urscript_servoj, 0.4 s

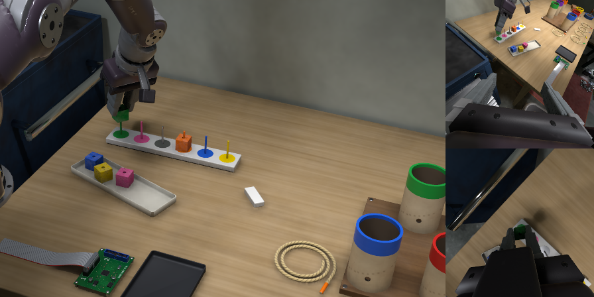R joints 9 71 -6 73 37 34 -84, 633 -201 82, 27 29 -92, 72 -69 -1, 24. L joints 5 6 58 109 104 52 9, 373 47 176, 32 -73 -60, -91 -42 2, 94. Torso joints 798. Camera -555 -598 782, 83 13 -54, 19 -98 6
servoj([0.1496, 1.2457, -0.1036, 1.2674, 0.6411, 0.5847, -1.4691]) # right
rq_move(189) # right
servoj([0.0923, 0.1128, 1.0143, 1.9055, 1.8128, 0.8998, 0.1604]) # left
rq_move(0) # left
set_torso([0.798])

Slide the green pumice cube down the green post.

servoj([0.1492, 1.3019, -0.0900, 1.2243, 0.6671, 0.5620, -1.5002]) # right
rq_move(202) # right
